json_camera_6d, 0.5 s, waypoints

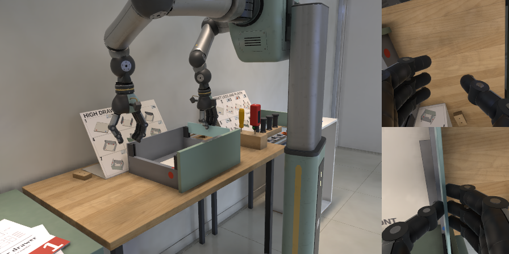R 80 -8 1519, 11 94 32, 65 -31 70, 0, tips 0 -8 144, 23 7 146, 0 7 146, -23 7 146. L -205 34 1061, 3 97 24, -86 15 -49, 36, tips 0 28 145, 23 -26 146, 0 -26 146, -23 -26 146. Base. Camera 521, -4 -97 -24
{"right": {"position": [0.080, -0.008, 1.519], "rotation": [-0.755, -0.126, 0.644, 0.646, -0.310, 0.697], "gripper": 0.000, "thumb": [0.000, -0.008, 0.144], "index": [0.023, 0.007, 0.146], "middle": [0.000, 0.007, 0.146], "ring": [-0.023, 0.007, 0.146]}, "left": {"position": [-0.205, 0.034, 1.061], "rotation": [0.513, 0.195, -0.836, -0.858, 0.151, -0.491], "gripper": 0.036, "thumb": [0.000, 0.028, 0.145], "index": [0.023, -0.026, 0.146], "middle": [0.000, -0.026, 0.146], "ring": [-0.023, -0.026, 0.146]}, "base": [0.000, 0.000, 0.000]}

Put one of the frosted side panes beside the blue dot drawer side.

{"right": {"position": [0.080, 0.004, 1.522], "rotation": [-0.755, -0.126, 0.644, 0.646, -0.309, 0.698], "gripper": 0.000, "thumb": [0.000, 0.016, 0.130], "index": [0.023, -0.006, 0.140], "middle": [0.000, -0.008, 0.138], "ring": [-0.023, -0.006, 0.140]}, "left": {"position": [-0.205, 0.034, 1.061], "rotation": [0.513, 0.194, -0.836, -0.858, 0.152, -0.491], "gripper": 0.037, "thumb": [0.000, 0.028, 0.145], "index": [0.023, -0.026, 0.146], "middle": [0.000, -0.026, 0.146], "ring": [-0.023, -0.026, 0.146]}, "base": [0.000, 0.000, 0.000]}
